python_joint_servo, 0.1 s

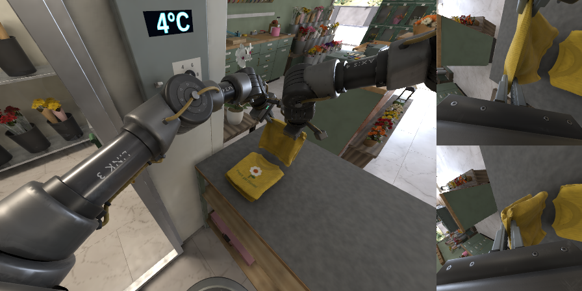R joints 120 13 -131 96 -71 -8 120, 651 -261 1016, 49 -39 -78, -58 53 -62, 8. L joints 102 -20 -133 32 -22 34 -137, 738 -166 1015, 35 -53 -77, -58 53 -62, 8. Torso joints 699. Base. Camera 133 9 1400, 73 7 -68, 10 -100 0
right.servo_j([2.103, 0.223, -2.295, 1.674, -1.245, -0.143, 2.086])
right.gripper.move(0.008)
left.servo_j([1.788, -0.346, -2.320, 0.562, -0.389, 0.599, -2.390])
left.gripper.move(0.008)
torso.move(0.699)
base.move(0.000, 0.000, 0.000)

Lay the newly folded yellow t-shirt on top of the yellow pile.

right.servo_j([2.080, 0.224, -2.296, 1.672, -1.231, -0.159, 2.077])
right.gripper.move(0.007)
left.servo_j([1.775, -0.335, -2.318, 0.585, -0.388, 0.576, -2.389])
left.gripper.move(0.007)
